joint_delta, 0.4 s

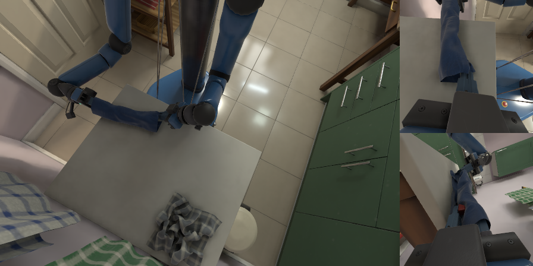R joints 18 10 84 92 -111 -168, 467 -120 815, -5 100 1, 14 -1 99, 28. L joints 8 -4 130 53 -113 -74, 393 92 820, 11 -73 -68, -99 1 -17, 2. Torso joints 515. Base. Camera 606 305 1521, -30 -6 -95, -44 89 8

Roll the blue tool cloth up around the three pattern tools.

R500500499501500500496 L498495509496499502498 B500500500
